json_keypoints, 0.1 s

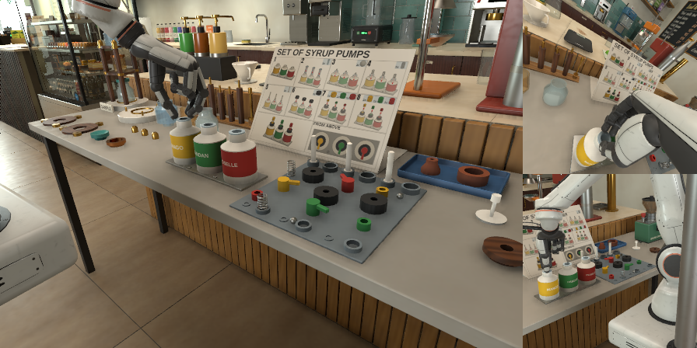R 588 100 136, 4 0 -100, 81 -58 3, 18, tips 21 46 176, 34 84 178, 9 87 178, -15 60 81, -32 59 73. Base. Camera 19 -576 338, 73 55 -41, 59 -81 -4
{"arm": {"points": [583.4, 99.4, 255.4, 572.9, 110.9, 134.9, 604.0, 88.7, 136.1], "thumb": [21.0, 46.2, 176.3], "index": [33.7, 84.4, 178.0], "middle": [8.8, 86.9, 177.8], "ring": [-14.5, 60.4, 80.6], "little": [-31.7, 59.1, 73.4]}, "base": [0.0, 0.0, 0.000]}

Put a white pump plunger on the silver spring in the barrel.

{"arm": {"points": [583.6, 97.8, 262.6, 573.2, 109.2, 142.1, 604.0, 87.2, 143.3], "thumb": [21.0, 47.6, 176.3], "index": [33.8, 86.7, 178.0], "middle": [8.7, 85.4, 177.8], "ring": [-14.5, 58.0, 87.0], "little": [-30.6, 56.8, 80.0]}}
